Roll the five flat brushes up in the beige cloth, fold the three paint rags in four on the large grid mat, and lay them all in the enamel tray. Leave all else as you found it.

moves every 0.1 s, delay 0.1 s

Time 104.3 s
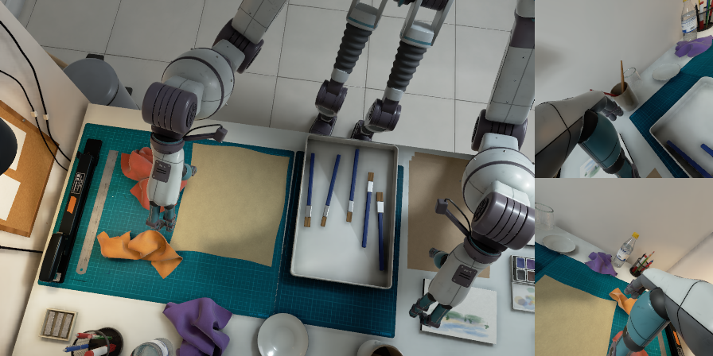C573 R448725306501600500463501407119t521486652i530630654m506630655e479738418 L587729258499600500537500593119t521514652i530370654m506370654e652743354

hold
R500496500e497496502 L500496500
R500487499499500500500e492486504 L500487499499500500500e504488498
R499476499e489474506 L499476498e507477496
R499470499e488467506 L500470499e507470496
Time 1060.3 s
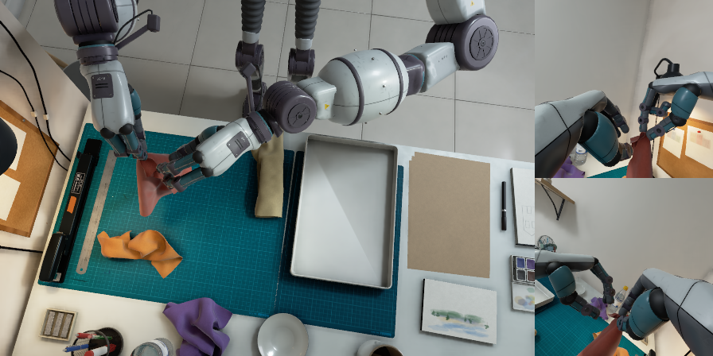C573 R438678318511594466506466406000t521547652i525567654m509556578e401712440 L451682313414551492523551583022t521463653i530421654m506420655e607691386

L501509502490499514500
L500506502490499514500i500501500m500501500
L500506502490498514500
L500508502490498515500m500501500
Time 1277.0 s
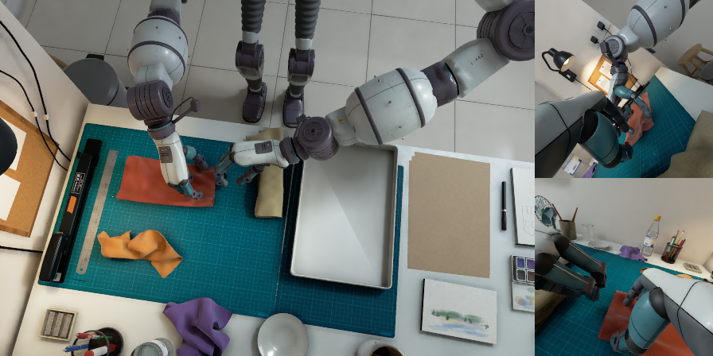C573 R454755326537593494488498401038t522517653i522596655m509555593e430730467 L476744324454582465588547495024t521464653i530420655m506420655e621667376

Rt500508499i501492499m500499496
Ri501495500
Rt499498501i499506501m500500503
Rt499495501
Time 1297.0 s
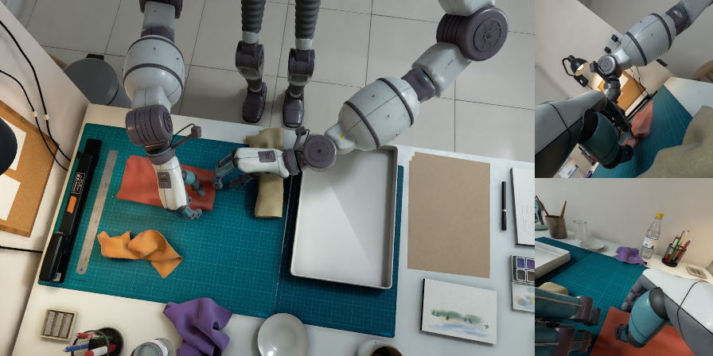C573 R454755311535594496486501401017t521532653i523584655m508555593e426726450 L472748324437572471576564494026t521465653i530419655m506419655e616694396

hold
Rt500495500i499505500
Rt500494501i500502501
Rt500498501i500500501
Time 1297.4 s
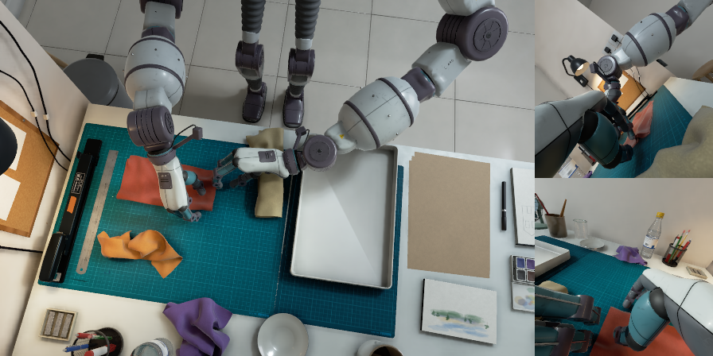C573 R454755311534594496486501401025t521527653i522591654m508555593e427726450 L472748324437572471576564494026t521465653i530419655m506419655e616694396

R500502501t500502500i500499500
R500502502t500507499i500495499m500500498
Rt500510498i501491498m500499496
R501502502t500510499i501491499
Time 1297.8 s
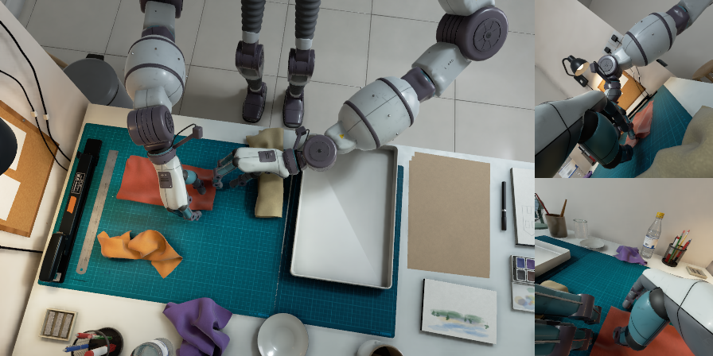C573 R454755311534594496486501401023t522528653i522589654m508555592e427726451 L472748324437572471576564494026t521465653i530419655m506419655e616694396

R501501502t500508499m500500496
R500501502t500506500i500496500m500500496
R500501502t500505499i500496499m500500496
R500501502m500500496
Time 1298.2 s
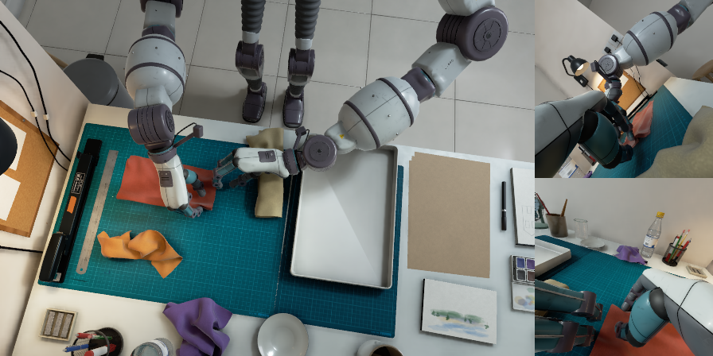C573 R454755312534594496486501401010t522537652i523581654m508554586e427726451 L472748324437572471576564494026t521465653i530419655m506419655e616694396

R500501502t500504499i501496499m500500496
R500500502m500500496
Rt499501500i500499500m500500496
R501500502t499498501i499503501m500501498
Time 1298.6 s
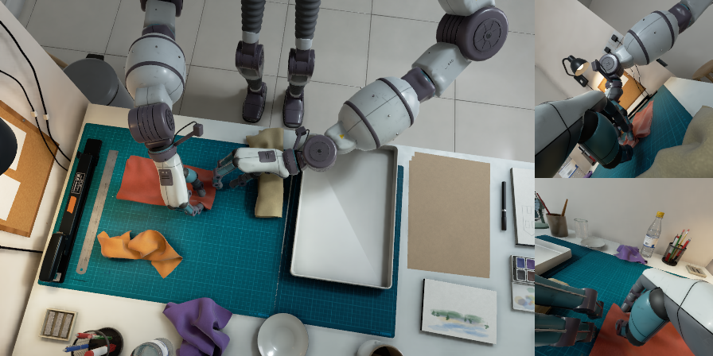C573 R454756313534594496486501401004t523541651i524577653m509554581e427726452 L472748324437572471576564494026t521465653i530419655m506419655e616694396

Rt499497501m500501500
R500500502m500501502
R500501502t500499501m500500503
R500501502
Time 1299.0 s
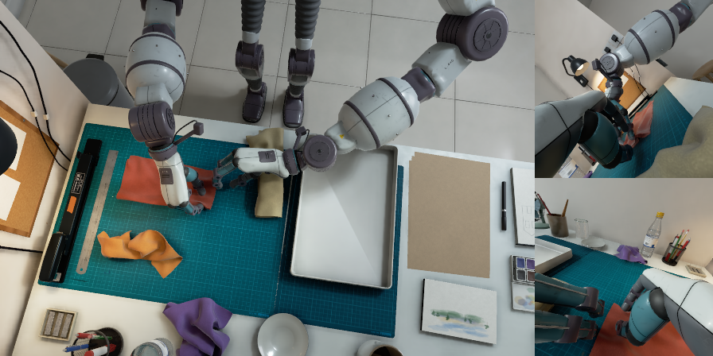C573 R454755313534594496486501401007t522539652i523580654m509555581e427726453 L472748324437572471576564494026t521465653i530419655m506419655e616694396

R500501502i500499500
R501501502t499500500i500498500
R501501503t500501500i501496500m500501499
Rt500502500i501496500m500501498
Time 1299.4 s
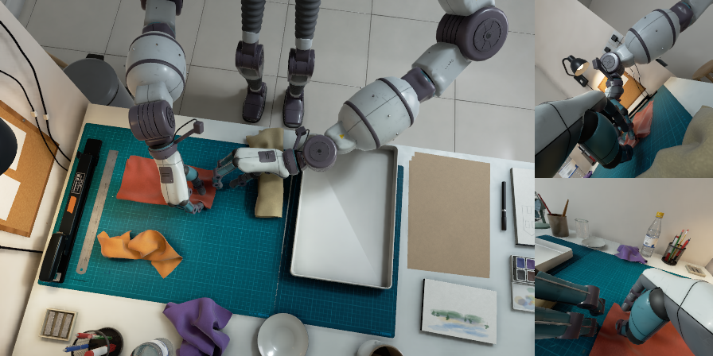C573 R455755314534594496486501401005t522541652i523580654m509555583e426726454 L472748324437572471576564494026t521465653i530419655m506419655e616694396

Rt500503499i501495499m500501497
Rt500504499i500494499
R500501501t500502499i500496499m500500498
R500500501t499498501i499501501
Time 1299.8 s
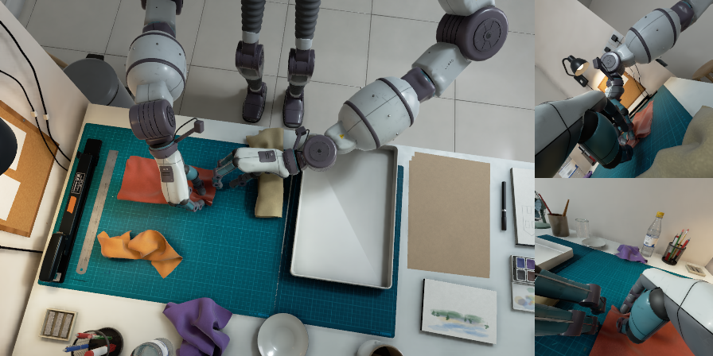C573 R455756315534594496486501401000t522545651i524574653m509556580e426727454 L472748324437572471576564494026t521465653i530419655m506419655e616694396

Rm500500501
Rm500499503
R500500501t500500501i500499500m500499504
hold
